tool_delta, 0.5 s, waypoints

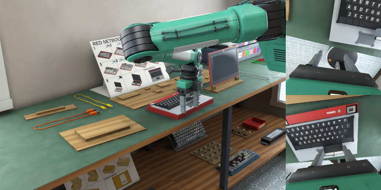R 203 517 1458, 3 100 -2, 68 -1 73, 63. L 172 519 1291, 1 100 -1, 69 0 72, 74. Base. Camera 582, -1 34 94, 100 3 0

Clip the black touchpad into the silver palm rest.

R474464514501504501491 L500500500 B500500500
